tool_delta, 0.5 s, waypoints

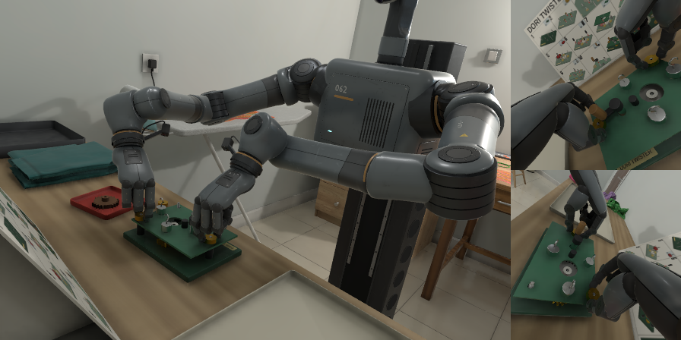R -196 361 704, 1 100 0, 45 0 -89, 7, tips 15 30 123, 25 63 125, 6 44 68, -13 41 60. L -40 360 643, 1 100 0, 63 0 78, 7, tips 17 -30 123, 25 -64 125, 6 -44 68, -13 -41 60. Camera 426, 4 32 95, 99 -13 0

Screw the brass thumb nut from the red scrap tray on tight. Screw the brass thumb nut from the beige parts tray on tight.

R497499499500499532493t505518494i498481493m500500496r500501498 L498498500500500532493t501483494i498519493m500500497r500499497
